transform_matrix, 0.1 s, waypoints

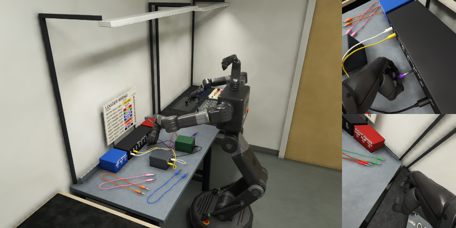R 400 -387 999, 0 0 -100, 100 8 0, 16, tips 17 25 106, 17 69 107, 6 44 74, -10 40 66, -22 39 60. L 570 154 849, 29 -34 -90, -2 -94 35, 0, tips 17 -37 106, 18 -59 107, 6 -45 62, -10 -43 56, -22 -42 51. Base. Camera -294 1739 1947, 36 -83 -43, -92 -39 -1
right matrix: -0.083 0.997 0.001 0.400 0.997 0.083 0.000 -0.387 0.000 0.001 -1.000 0.999; gripper: 0.016; thumb: 0.017 0.025 0.106; index: 0.017 0.069 0.107; middle: 0.006 0.044 0.074; ring: -0.010 0.040 0.066; little: -0.022 0.039 0.060
left matrix: 0.958 -0.021 0.287 0.570 0.082 -0.937 -0.340 0.154 0.276 0.349 -0.896 0.849; gripper: 0.000; thumb: 0.017 -0.037 0.106; index: 0.018 -0.059 0.107; middle: 0.006 -0.045 0.062; ring: -0.010 -0.043 0.056; little: -0.022 -0.042 0.051
base: 0.000 0.000 0.000

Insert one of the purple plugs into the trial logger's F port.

right matrix: -0.087 0.996 0.000 0.400 0.996 0.087 0.002 -0.387 0.002 0.000 -1.000 0.999; gripper: 0.017; middle: 0.006 0.044 0.075; little: -0.021 0.039 0.060
left matrix: 0.957 -0.022 0.289 0.578 0.081 -0.937 -0.340 0.154 0.279 0.348 -0.895 0.849; thumb: 0.019 -0.055 0.093; index: 0.023 -0.038 0.090; middle: 0.006 -0.045 0.063; little: -0.021 -0.041 0.051
base: 0.000 0.000 -0.001
